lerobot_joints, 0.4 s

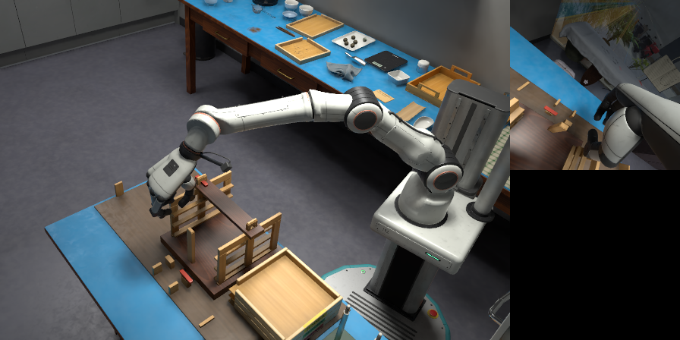R joints 46 48 54 -3 58 -56, 638 -541 233, -16 -10 -98, 96 -24 -13, 11, tips 25 43 155, 25 89 157, 9 62 105, -14 57 94, -30 56 84. Torso joints 580. Base. Camera 1330 203 1255, -63 -43 -65, -61 79 7
{"j1.pos": 46.0, "j2.pos": 47.9, "j3.pos": 54.2, "j4.pos": -2.9, "j5.pos": 58.1, "j6.pos": -56.5, "grip.pos": 8, "thumb_x.pos": 24.7, "thumb_y.pos": 43.2, "thumb_z.pos": 155.1, "index_x.pos": 25.2, "index_y.pos": 89.2, "index_z.pos": 157.0, "middle_x.pos": 9.3, "middle_y.pos": 61.8, "middle_z.pos": 105.5, "ring_x.pos": -13.9, "ring_y.pos": 56.9, "ring_z.pos": 93.7, "little_x.pos": -30.5, "little_y.pos": 55.6, "little_z.pos": 84.2, "t1.pos": 580.1, "forward.pos": 0.0, "left.pos": 0.0, "turn_left.pos": 0.0}

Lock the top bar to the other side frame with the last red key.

{"j1.pos": 39.4, "j2.pos": 47.6, "j3.pos": 63.7, "j4.pos": -1.0, "j5.pos": 44.1, "j6.pos": -48.1, "grip.pos": 8, "thumb_x.pos": 24.6, "thumb_y.pos": 43.3, "thumb_z.pos": 155.1, "index_x.pos": 25.1, "index_y.pos": 88.4, "index_z.pos": 156.8, "middle_x.pos": 9.3, "middle_y.pos": 61.8, "middle_z.pos": 105.6, "ring_x.pos": -14.1, "ring_y.pos": 56.8, "ring_z.pos": 94.1, "little_x.pos": -30.2, "little_y.pos": 55.6, "little_z.pos": 84.3, "t1.pos": 580.1, "forward.pos": 0.0, "left.pos": -0.1, "turn_left.pos": 0.0}
